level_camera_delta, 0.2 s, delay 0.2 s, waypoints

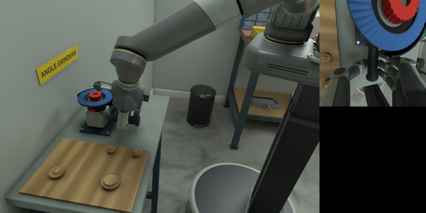R -96 452 636, -12 93 35, 16 -33 93, 23, tips 0 -24 175, 30 22 177, 0 23 177, -30 22 177. Camera 512, 2 53 85, 100 -4 0

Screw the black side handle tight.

R500499500499499500486t500525488i500485495m500485495r500487496
